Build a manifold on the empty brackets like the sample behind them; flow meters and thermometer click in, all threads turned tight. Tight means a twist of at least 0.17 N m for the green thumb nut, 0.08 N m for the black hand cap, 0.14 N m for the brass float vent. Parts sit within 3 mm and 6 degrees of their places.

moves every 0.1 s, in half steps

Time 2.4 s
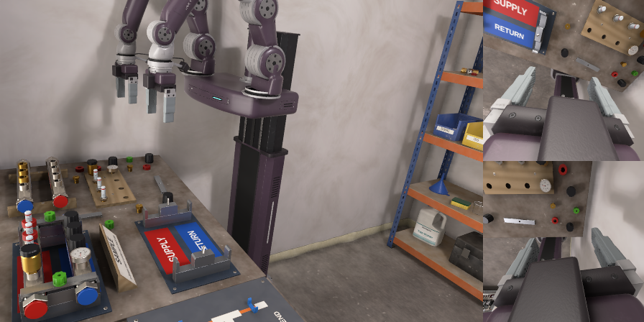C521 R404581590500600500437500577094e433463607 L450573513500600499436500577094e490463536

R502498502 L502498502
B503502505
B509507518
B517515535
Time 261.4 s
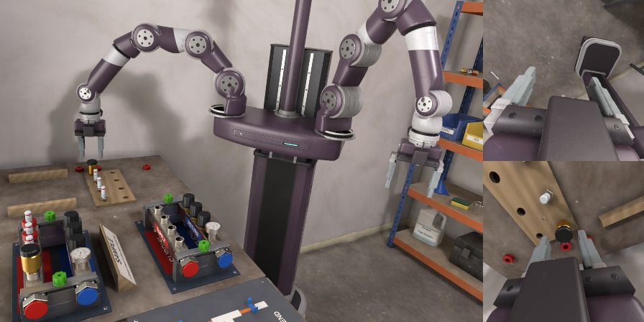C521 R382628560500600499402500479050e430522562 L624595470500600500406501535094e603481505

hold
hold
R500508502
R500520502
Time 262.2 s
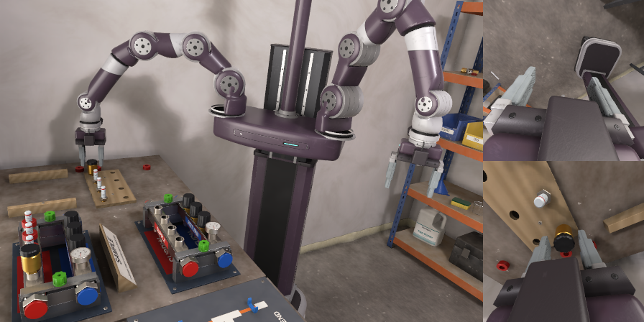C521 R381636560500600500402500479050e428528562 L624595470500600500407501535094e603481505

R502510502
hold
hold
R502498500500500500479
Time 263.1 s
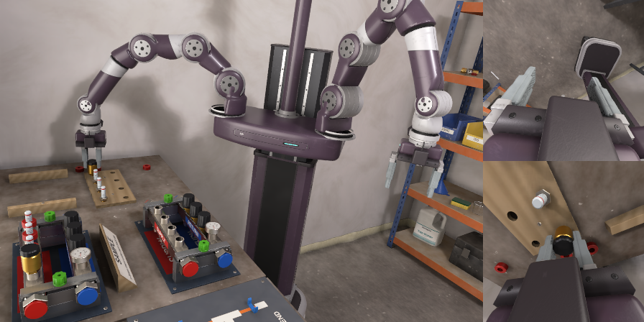C521 R381638560500600501402500479033e428529562 L624595471500600500407501535094e603481505

hold
R502498500
hold
R502496500
R502482500
R502462500
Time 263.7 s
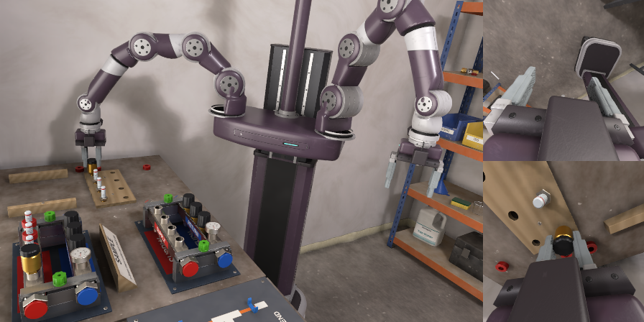C521 R381636560500600500402500479033e428528562 L624594470501600500407501535094e603481505

R507430491500496500500
R518408478500488500500
R542416452500472500500
R564438424500454498500
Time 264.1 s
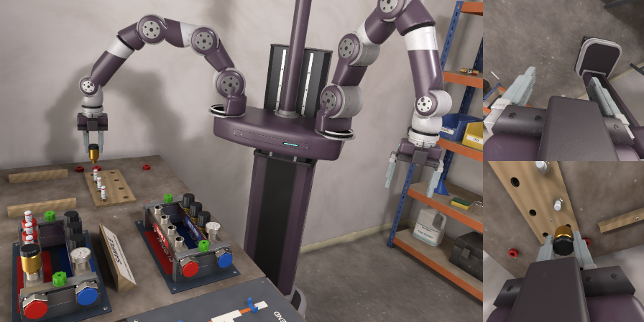C521 R388619553499600501407499464033e435515559 L624594471501600500406501535094e603481505

R576464409500446498500
R582482402500442498500
R584490400500440498500
R586490400498440498500
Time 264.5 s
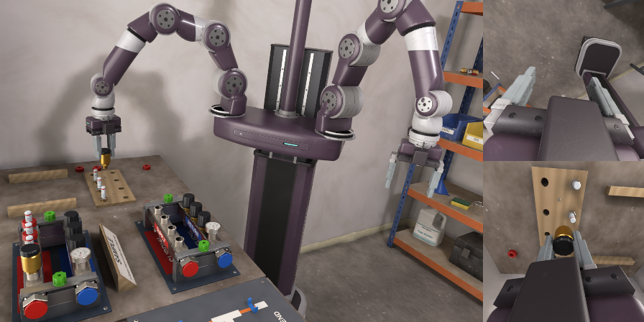C521 R405615531499600501431501428033e445506548 L624595470501600500407501535094e603481505

R584490400498440498500
R584490402498440498500
R584490402498440498500
R584490400500440498500
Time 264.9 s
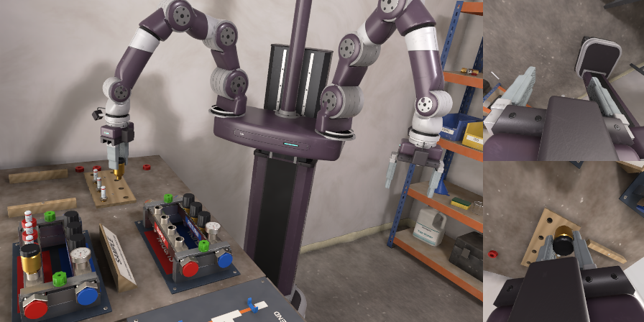C521 R422614509500600501469501405033e455502536 L625595470501600500407501535094e603481505

R582490400500442498500
R582490400498442498500
R582490402498440498500
R584490402498440498500
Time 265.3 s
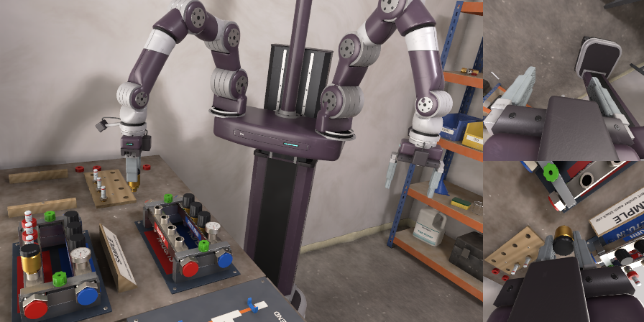C521 R439612487499600501513501401033e466502525 L625595470501600500407501535094e603481505

R586490402498440498500
R584490400498440498500
R582492402498440498500
R582490402498442498500
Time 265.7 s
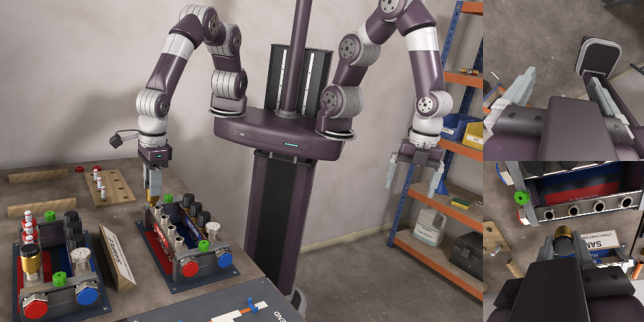C521 R457610466500600501555501416033e475506514 L625595470500600500407501536094e603481505

R582490402498442498500
R582492402498440498500
R578500409498444498500
R566510424498454498500
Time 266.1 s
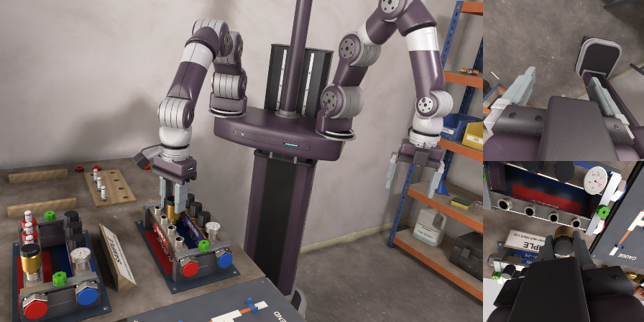C521 R474609445500600501584501446033e484513502 L625595470500600500407500535094e603481505

R540522454498470500500
R517528482
R504518498
R498504502498498498500
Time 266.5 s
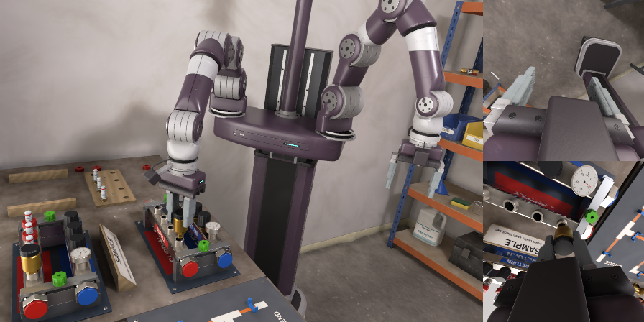C521 R477614441500600501589501454033e487520498 L625595470500600500407500535094e603481505

R498498502
R500498502500500500500
hold
hold
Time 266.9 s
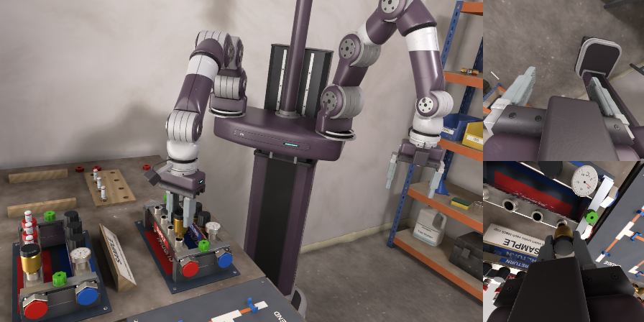C521 R477614440500600501589500454033e487520498 L625595470500600500407500535094e603481505

hold
hold
R496498504
hold
hold
R498496502
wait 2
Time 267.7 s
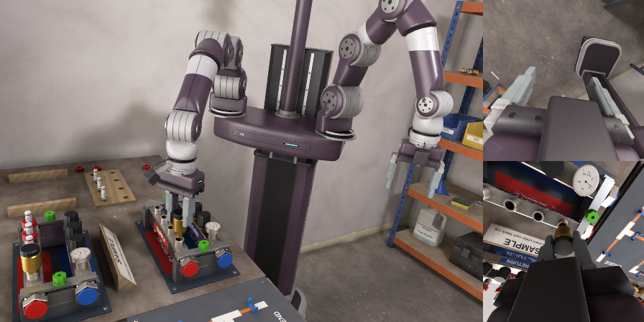C521 R477614441500600501589500454033e487520498 L625595470500600500407500535094e603481505

R499506506500494500500
R497514508500490500500
R497516506
R498516504
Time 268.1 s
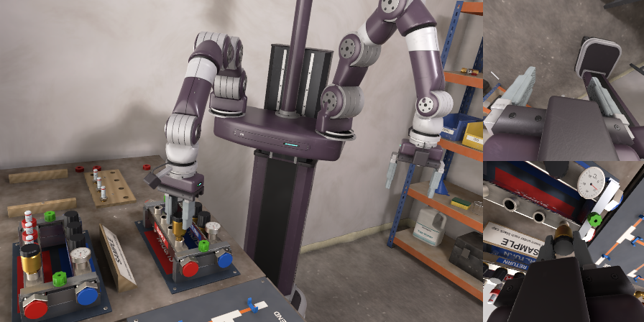C521 R477617441500600501591500458033e487521498 L625595470500600500407500535094e603481505

R500510502
hold
hold
hold
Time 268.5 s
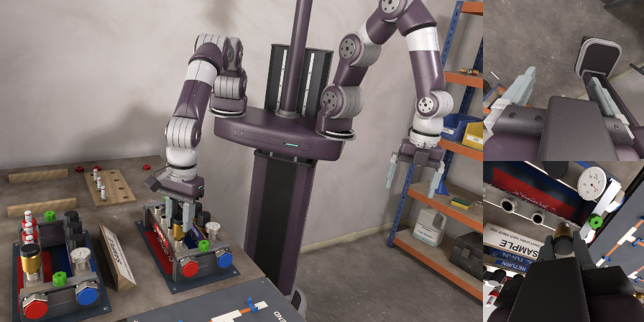C521 R477618441500600501591501458033e487522497 L625595470500600500406500535094e603481505

R498500502500548500500
R498500502500598500500
R498500502500614500500
R498500502500616500500
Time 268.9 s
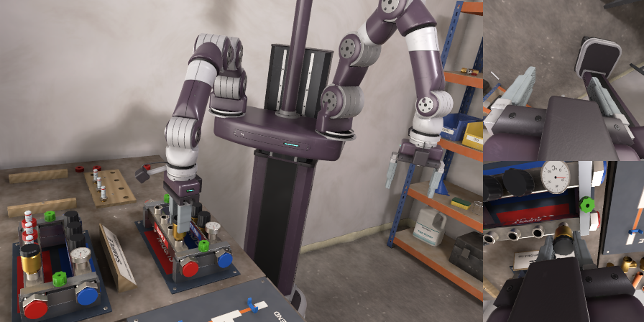C521 R477618441500600501544501410033e487522497 L625595470500600500407500535094e603481505

R498500502500616500500
R498500502500616500500
R498500502500616500500
R498500502500618500500
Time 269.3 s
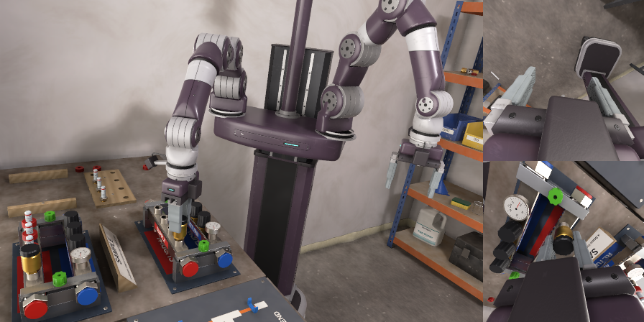C521 R477618442500600500458500409033e487522497 L625595470500600500406500535094e603481505

R498500500500616500500
R498500500500616500500
R498500500500618500500
R498500500502618500500
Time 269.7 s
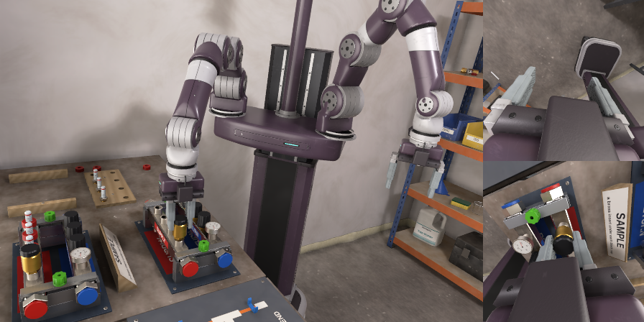C521 R477618442500600500403500475033e487522497 L625595470500600500407500535094e603481505

R498500500502616500500
R498500500500616500500
R496500500500614500500
R496500500500616500500
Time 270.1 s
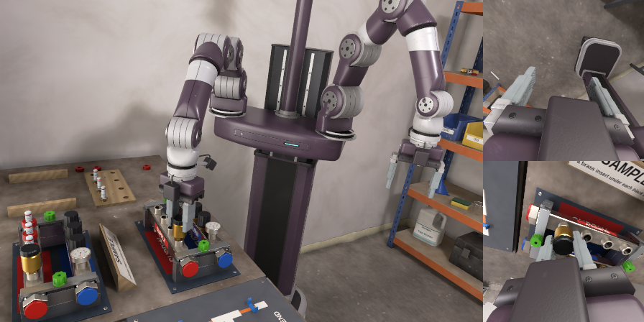C521 R477618442500600500420500560033e487522497 L625595470500600500407500535094e603481505

R496500500500616500500
R496500500500616500500
R496500500500616500500
R496500500500616500500
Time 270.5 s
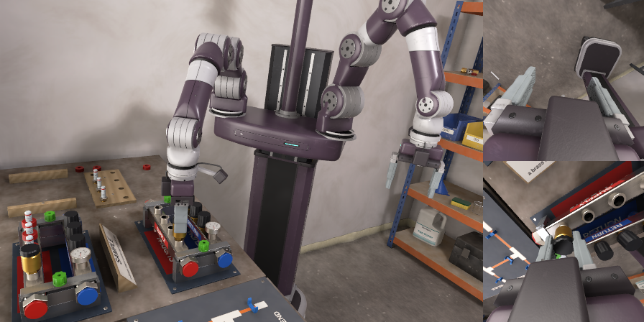C521 R477618442500600500495500600033e487522497 L625595470500600500406500535094e603481505

R496500500500616500500
R494500503500618500500
R494500503500618500500
R496500502500616500500
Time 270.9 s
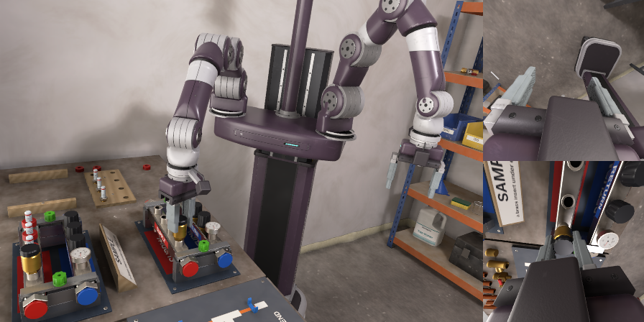C521 R477618441500600500574500567033e487522497 L625595470500600500407500535094e603481505

R496500502500618500500
R496500502500608500500
R496500502500566500500
R496500504500524500500
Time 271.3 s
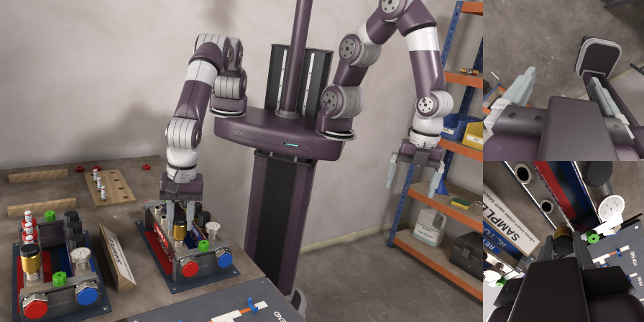C521 R477618441500600500599500510033e487522497 L625595470500600500407500535094e603481505

hold
hold
R496500504500500500510
hold
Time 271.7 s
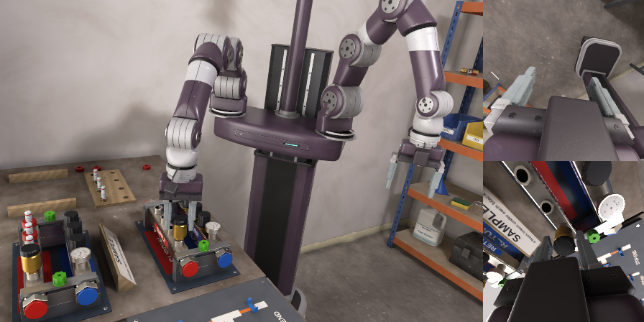C521 R477619442500600500600500509043e487522497 L625595470500600500407500535094e603481505

R498500502
hold
R500498502500490500500
R500498502500450500500
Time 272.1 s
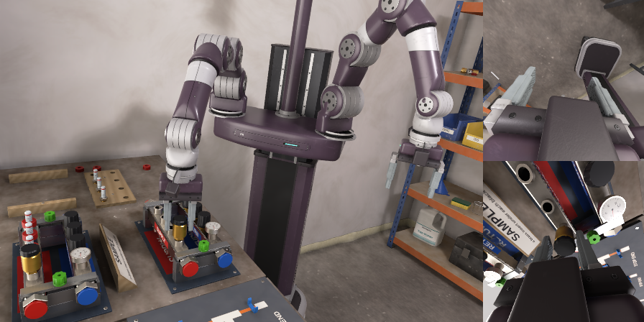C521 R477619441500600500598500518043e487522497 L625595470500600500407500535094e603481505

R498498502500410500500
R498498504500390498500
R498498504500388498500
R500498502500386500500
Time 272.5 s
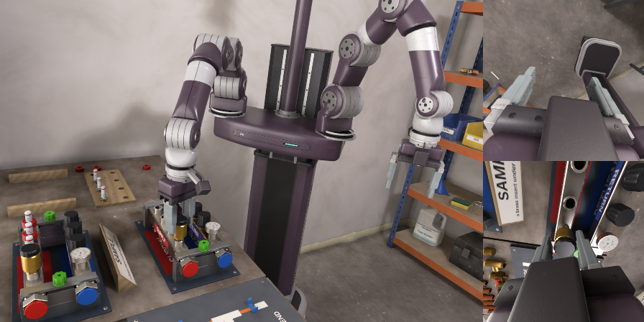C521 R477619441500600501554500584043e486522497 L625595470500600500407500535094e603481505

R500498502500384500500
R498498502500384500500
R498498502500386500500
R498498504500386498500
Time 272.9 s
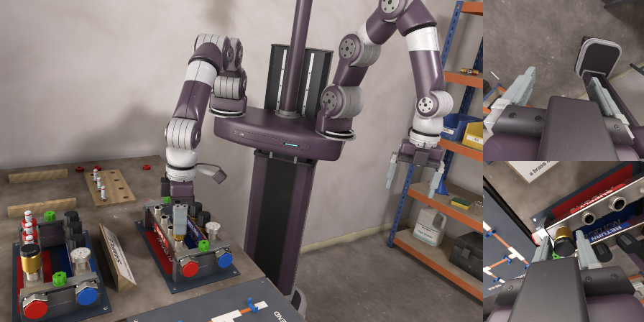C521 R477619441500600501471499596043e487522497 L625595470500600500407500535094e603481505

R500500504500386498500
R498500502498386500500
R498498502498386500500
R500496502500386500500
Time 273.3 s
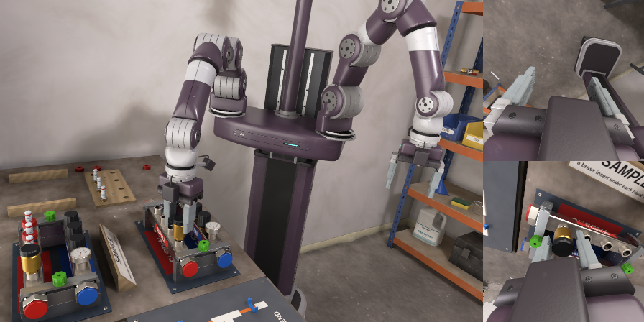C521 R477619442500600500408500539043e487522497 L625595470500600500407500535094e603481505

R500498502500384500500
R498498502500386500500
R498498504500386500500
R498498504500386500500
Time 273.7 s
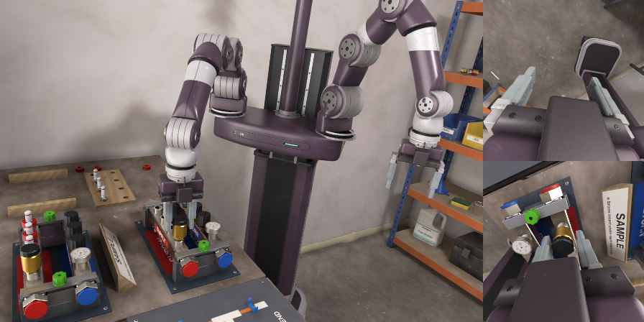C521 R477619442500600500411500455043e487522497 L625595470500600500407500535094e603481505

R498498502500386500500
R500498502500386500500
R500498502498386500500
R498498502498386500500
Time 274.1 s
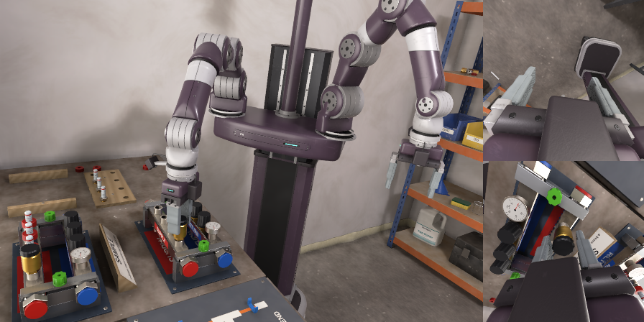C521 R477619442500600500477500403043e487522497 L625595470500600500407500535094e603481505

R498498502500386500500
R498500502500386500500
R500500502500386500500
R500498504500386500500
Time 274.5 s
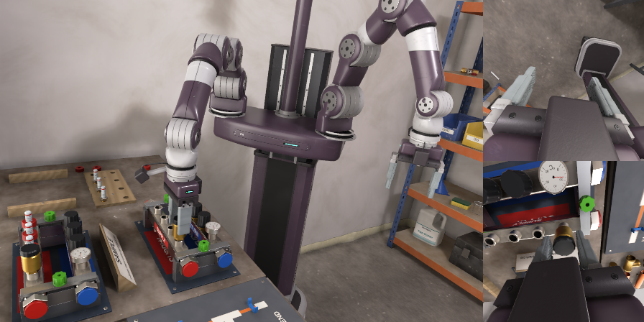C521 R477619442500600501560501420043e487522497 L625595470500600500407500535094e603481505

R498498504498392498500
R498498502498422498500
R498498502500456500486
R500498502500482500500
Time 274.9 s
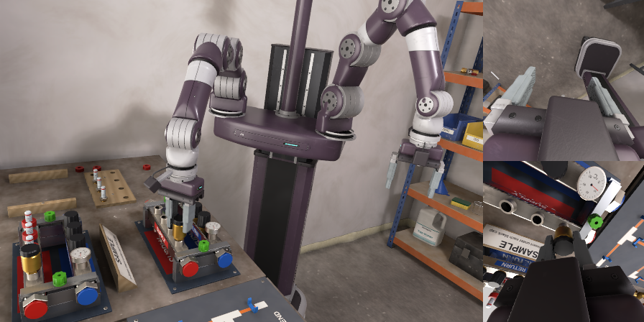C521 R477619441500600500591500459034e487522497 L625595470500600500406500535094e603481505

R496498504
hold
R496498504500510500494
R496498504500550500500
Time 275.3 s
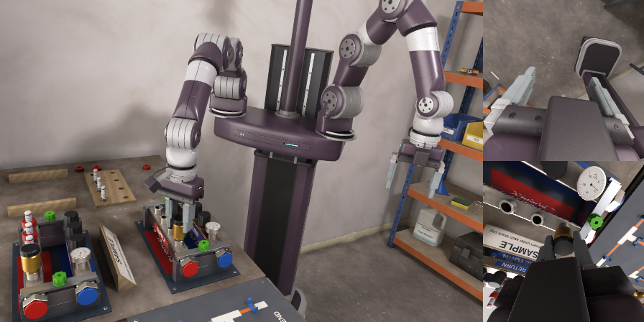C521 R477619441500600500588500452034e487522497 L625595470500600500406500535094e603481505

R496498504500594500500
R496498504500614500500
R496498504500618500500
R496498504502618500500
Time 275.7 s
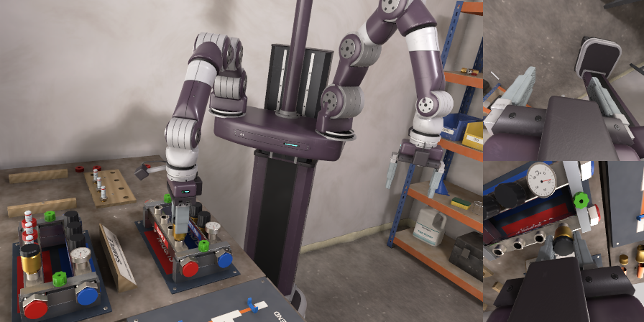C521 R477619441500600500523500403034e487521497 L625595470500600500407500535094e603481505

R496498504502618500500
R496498504502618500500
R498498502502618500500
R498498502502618500500
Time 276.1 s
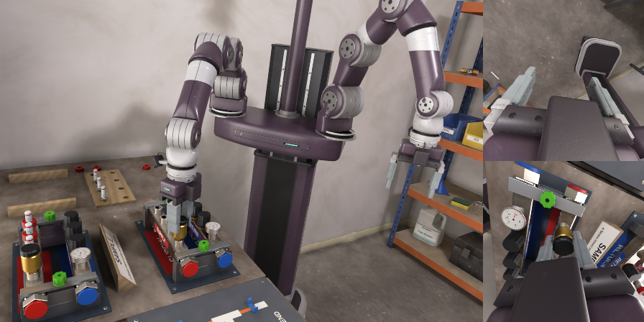C521 R477619442500600500440500420034e487521497 L625595470500600500407500535094e603481505

R496498502502620500500
R496498502502618500500
R496498502502618500500
R496498502500618500500
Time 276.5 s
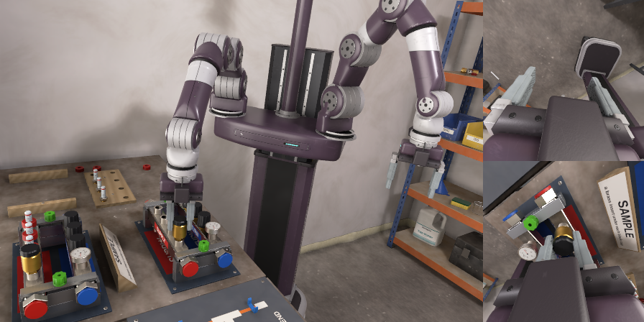C521 R477619442500600500400500496034e487522497 L625595470500600500406500535094e603481505

R496498502500620500500
R496498502500620500500
R496498502500618500500
R496498502500618500500
